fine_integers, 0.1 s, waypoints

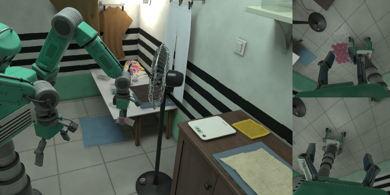R 392 -80 653, 0 0 -100, 0 -100 0, 116. L 435 357 524, 0 0 -100, 23 -97 0, 38. Base. Camera 888 -562 1232, -30 82 -49, 93 37 5
39181,-7981,65310,31397,-2,-1,11599,43501,35691,52414,-31187,-3619,6,3794,0,0,0

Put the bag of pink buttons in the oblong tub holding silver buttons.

39256,-8027,65272,31406,-3,-15,11600,43566,35654,52405,-31236,-3556,-54,3785,-2576,894,-261
